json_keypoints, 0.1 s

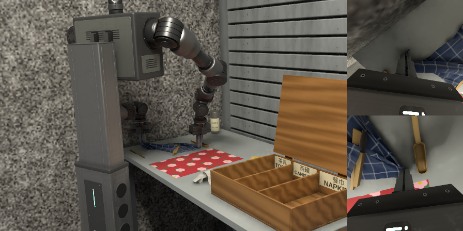R 523 -88 21, 6 13 -99, 91 -42 0, 2. L 397 204 27, 10 4 -99, 34 -94 0, 3. Base. Camera -1256 -1229 639, 79 58 -21, 58 -81 -6
{"right": {"points": [515.3, -102.9, 140.2, 512.8, -83.2, 21.4, 532.8, -92.6, 21.4]}, "left": {"points": [385.3, 199.7, 146.4, 401.1, 193.6, 27.1, 393.4, 215.0, 27.1]}, "base": [0.0, 0.0, 0.000]}

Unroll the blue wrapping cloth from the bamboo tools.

{"right": {"points": [518.6, -104.2, 142.1, 507.2, -80.2, 23.2, 545.3, -98.1, 23.3]}, "left": {"points": [385.3, 199.8, 146.4, 401.5, 192.4, 27.1, 392.8, 216.6, 27.2]}}
